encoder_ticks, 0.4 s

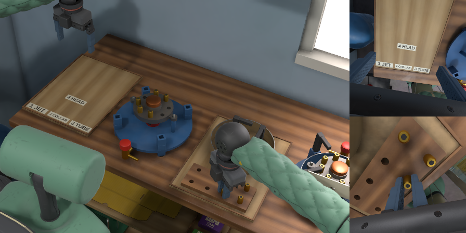R joints 134 69 -111 142 -65 91 -74, 446 -272 38, 1 0 -100, -57 -82 0, 14. L joints 132 60 -100 112 119 -106 51, 606 328 222, 0 0 -100, -5 -100 0, 110. Torso joints 329. Camera -453 -546 1188, 65 32 -69, 47 -88 4
3570,2828,789,3669,1306,3078,1209,14,3555,2735,905,3325,3407,841,2632,110,329

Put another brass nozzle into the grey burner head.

3600,2808,800,3645,1348,3092,1205,0,3555,2735,905,3325,3408,841,2632,110,328
